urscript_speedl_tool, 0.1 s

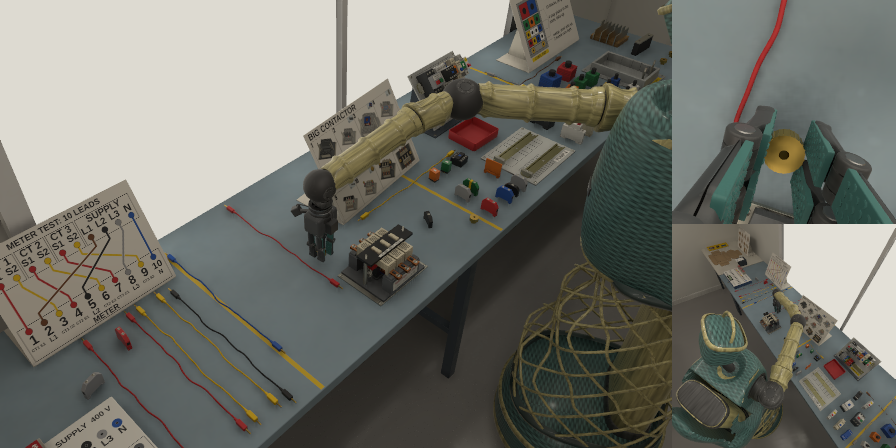R -43 1251 1284, 0 100 0, 62 0 78, 24. Base. Camera 1298, 0 67 74, 100 0 0

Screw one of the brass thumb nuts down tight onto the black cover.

speedl(in_tool([-0.006, 0.000, -0.152, -0.01, 0.00, -0.06]), a=5)
rq_move(215)
set_base([0.000, 0.000, 0.00])
